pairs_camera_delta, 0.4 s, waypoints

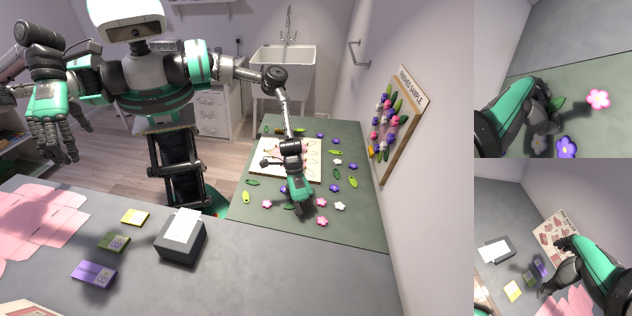R -360 -37 506, 7 76 65, 19 63 -75, 96, tips 15 -12 123, 21 106 124, 4 106 125, -13 107 122, -28 104 102. L 200 176 798, 4 70 71, -27 -68 68, 22, tips 17 -21 107, 17 -73 107, 6 -44 74, -10 -40 66, -22 -39 60. Base. Camera 667, -7 -76 -65

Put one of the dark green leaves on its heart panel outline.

R: position x=+0 y=+0 z=+0 | L: position x=+1 y=+6 z=+5 grip=+1 thumb thumb_x=+0 thumb_y=+0 thumb_z=+0 index index_x=+0 index_y=+0 index_z=+0 middle middle_x=+0 middle_y=+0 middle_z=+0 ring ring_x=+0 ring_y=+0 ring_z=-1 little little_x=+0 little_y=+1 little_z=+0 | base forward=+0 left=+0 turn_left=+0.0
